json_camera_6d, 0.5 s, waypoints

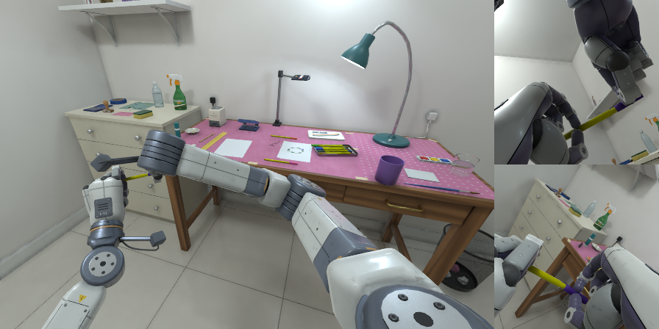R -249 27 586, -22 63 74, -36 -76 54, 0, tips 18 36 106, 19 54 108, 7 45 62, -10 43 56, -22 42 51. L -325 35 557, -27 -35 90, 6 92 38, 0, tips 17 -36 107, 19 -53 109, 6 -46 63, -10 -43 56, -22 -41 51. Base. Head -43 29. Camera 441, 0 -88 -48
{"right": {"position": [-0.249, 0.027, 0.586], "rotation": [-0.908, 0.149, -0.393, -0.359, -0.759, 0.543], "gripper": 0.000, "thumb": [0.018, 0.036, 0.106], "index": [0.019, 0.054, 0.108], "middle": [0.007, 0.045, 0.062], "ring": [-0.010, 0.043, 0.056], "little": [-0.022, 0.042, 0.051]}, "left": {"position": [-0.325, 0.035, 0.557], "rotation": [0.960, -0.160, 0.228, 0.063, 0.922, 0.383], "gripper": 0.000, "thumb": [0.017, -0.036, 0.107], "index": [0.019, -0.053, 0.109], "middle": [0.006, -0.046, 0.063], "ring": [-0.010, -0.043, 0.056], "little": [-0.022, -0.041, 0.051]}, "base": [0.000, 0.000, 0.000], "head": [-0.747, 0.501]}

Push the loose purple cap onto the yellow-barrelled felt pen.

{"right": {"position": [-0.251, 0.026, 0.587], "rotation": [-0.910, 0.144, -0.388, -0.353, -0.760, 0.546], "gripper": 0.000, "thumb": [0.019, 0.049, 0.100], "index": [0.023, 0.038, 0.096], "middle": [0.007, 0.044, 0.063], "ring": [-0.010, 0.043, 0.056], "little": [-0.022, 0.041, 0.051]}, "left": {"position": [-0.324, 0.035, 0.557], "rotation": [0.960, -0.159, 0.228, 0.062, 0.922, 0.382], "gripper": 0.000, "thumb": [0.018, -0.056, 0.096], "index": [0.025, -0.030, 0.084], "middle": [0.006, -0.045, 0.063], "ring": [-0.010, -0.043, 0.056], "little": [-0.022, -0.041, 0.051]}, "base": [0.000, 0.000, 0.000], "head": [-0.745, 0.501]}
